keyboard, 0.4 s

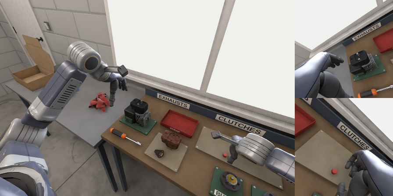R 359 557 322, 2 100 0, 55 -1 83, 23, tips 16 21 106, 16 73 108, 6 43 74, -9 40 66, -22 39 59. L -122 349 471, 0 100 0, -34 0 -94, 96, tips 15 12 123, 21 -106 124, 4 -106 125, -13 -107 122, -28 -104 102. Base. Camera 1474, 0 61 79, 100 0 0

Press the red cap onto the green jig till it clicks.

R> d8 f25 w22 q1 j1
